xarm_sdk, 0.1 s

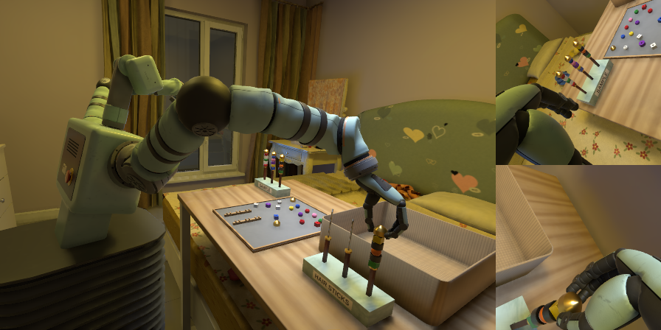R 389 -685 974, -1 1 -100, 16 -99 -1, 19, tips 11 23 104, 18 55 105, 4 55 105. L 530 240 1077, 0 0 -100, -77 64 0, 81, tips 13 10 103, 18 -89 104, 3 -90 105. Base. Camera -140 -858 1209, 66 71 -23, 74 -67 5
right.set_servo_cartesian([389.4, -685.1, 973.5, -179.4, 0.3, 9.0])
right.set_gripper_position(197)
right.move_thumb(11.4, 23.4, 104.2)
right.move_index(18.4, 54.5, 105.2)
right.move_middle(3.9, 54.8, 104.7)
left.set_servo_cartesian([530.2, 240.3, 1077.1, -179.9, -0.1, -129.8])
left.set_gripper_position(850)
left.move_thumb(12.8, 10.3, 103.3)
left.move_index(17.8, -89.0, 104.3)
left.move_middle(3.4, -89.5, 105.2)
base.move(0.0, 0.0, 0.0)

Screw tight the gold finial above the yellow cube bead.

right.set_servo_cartesian([389.0, -685.3, 973.7, -179.9, 0.5, -17.5])
right.set_gripper_position(44)
right.move_thumb(14.4, 34.5, 101.2)
right.move_index(17.5, 45.8, 102.6)
right.move_middle(4.1, 51.8, 103.7)
left.set_servo_cartesian([530.0, 240.2, 1077.5, -179.9, -0.1, -129.8])
